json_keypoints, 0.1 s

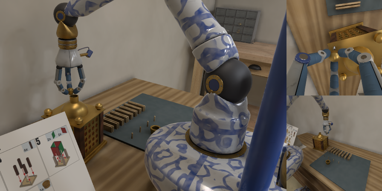R 576 23 196, 0 -1 -100, -80 60 0, 19, tips 0 -17 146, 16 8 146, -15 9 146. Base. Camera -61 612 542, 46 -80 -39, -85 -52 6
{"arm": {"points": [575.8, 23.7, 316.4, 591.5, 11.0, 196.5, 560.1, 34.3, 196.3], "thumb": [0.0, -17.2, 146.0], "index": [15.6, 8.5, 145.9], "middle": [-15.2, 9.0, 145.6]}, "base": [0.0, 0.0, 0.000]}

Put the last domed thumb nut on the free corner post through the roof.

{"arm": {"points": [575.8, 23.7, 313.7, 585.6, 15.5, 193.7, 566.2, 29.9, 193.6], "thumb": [0.0, -5.5, 140.7], "index": [0.7, -0.2, 137.8], "middle": [-0.6, 1.6, 137.7]}}
